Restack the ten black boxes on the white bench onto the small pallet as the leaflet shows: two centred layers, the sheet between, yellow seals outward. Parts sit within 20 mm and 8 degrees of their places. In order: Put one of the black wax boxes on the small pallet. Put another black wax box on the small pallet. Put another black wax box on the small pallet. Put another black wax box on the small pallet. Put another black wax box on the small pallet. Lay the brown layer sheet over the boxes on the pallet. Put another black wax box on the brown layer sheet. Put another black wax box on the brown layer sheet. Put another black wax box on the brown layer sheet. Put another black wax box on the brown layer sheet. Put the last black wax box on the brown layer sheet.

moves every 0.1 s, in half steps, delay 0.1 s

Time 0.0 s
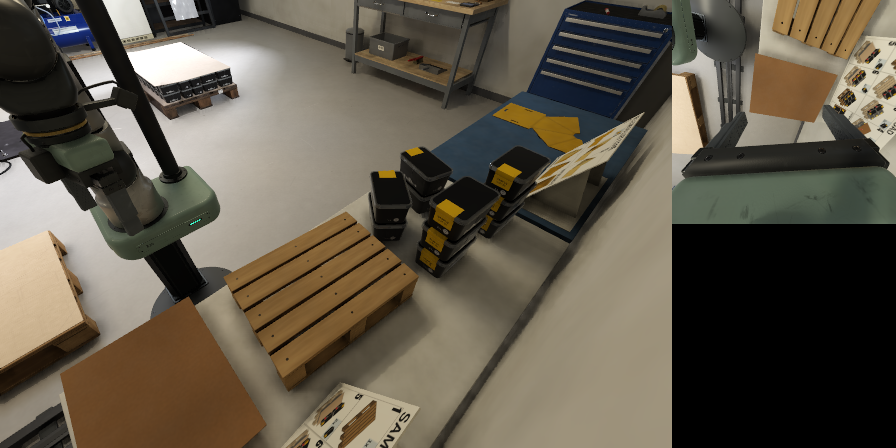C546 R418580331500599487587494451110e359521407

hold
R500496500
R500484500e500484500
R500470500e500466500
R500458500e500458500
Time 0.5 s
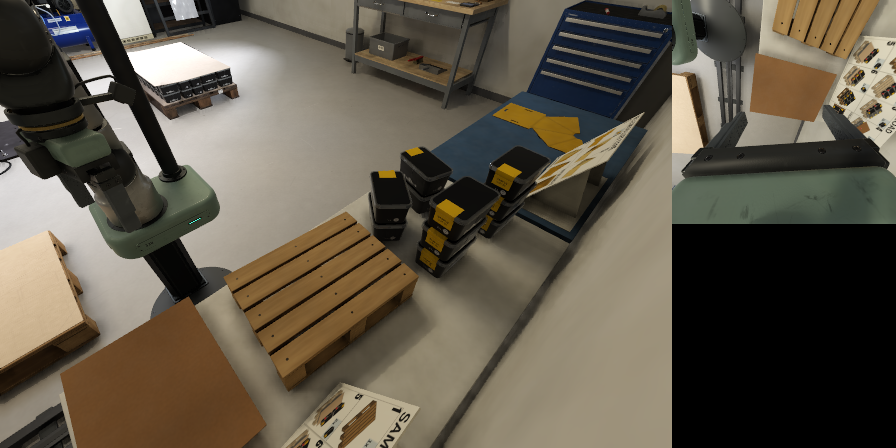C546 R418576331500599487587494451110e359517407

R500450500e500460500
R500452500e500460500
R500458500e500460500
R500462500e500460500
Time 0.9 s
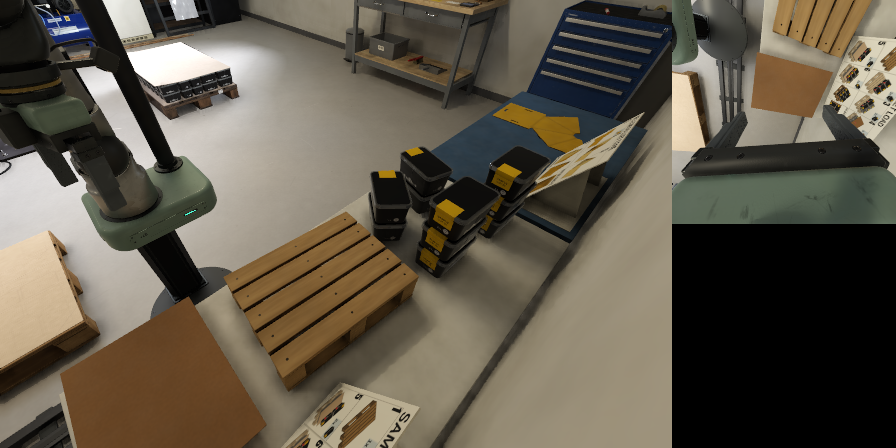C546 R418565331500599487587494451110e359508407

R500462500e500460500
R500460500e500460500
R500458500e500460500
R500464500e500460500
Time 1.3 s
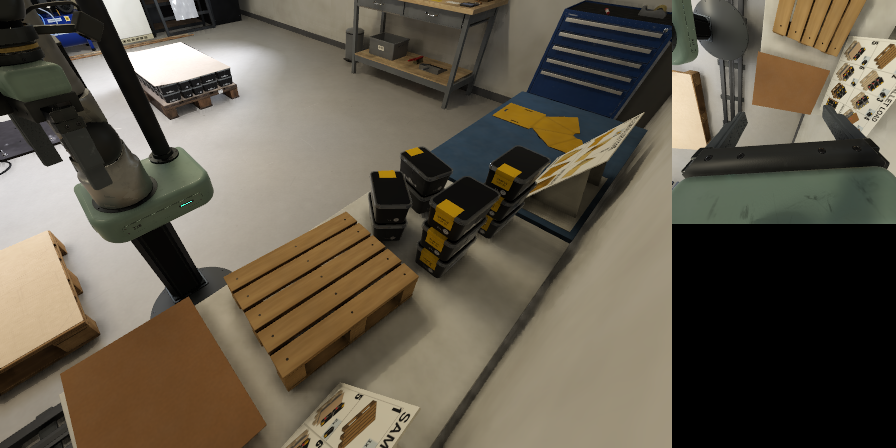C546 R418556331500599487587494451110e359499407

R500474500e500460500
R500488500e500476500
hold
hold
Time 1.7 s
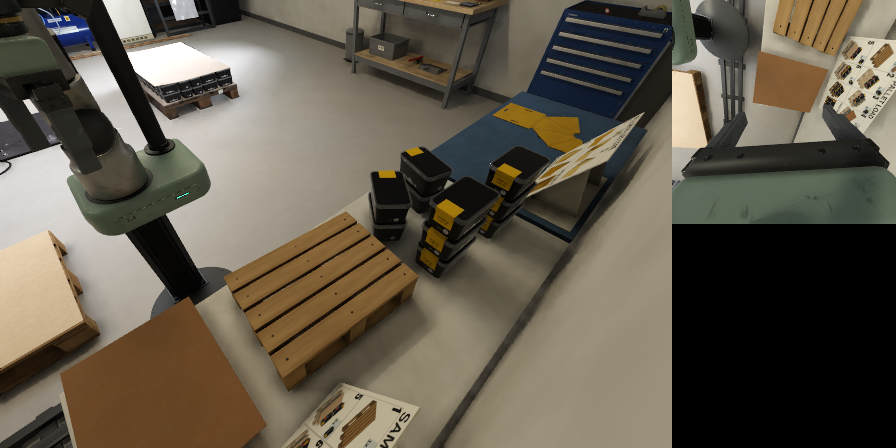C546 R418553331500599487587494451110e359494407

hold
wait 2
B500503500
B500509500
B500516500
